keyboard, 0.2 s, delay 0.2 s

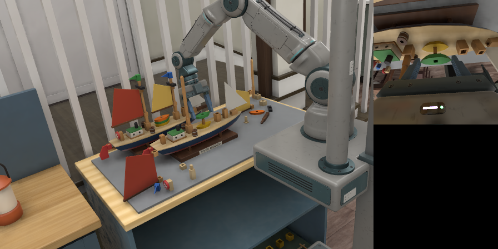R -13 562 1306, 23 91 -34, 84 0 55, 74. Base. Camera 703, -6 42 91, 99 13 0

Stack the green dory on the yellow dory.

> f9 x10
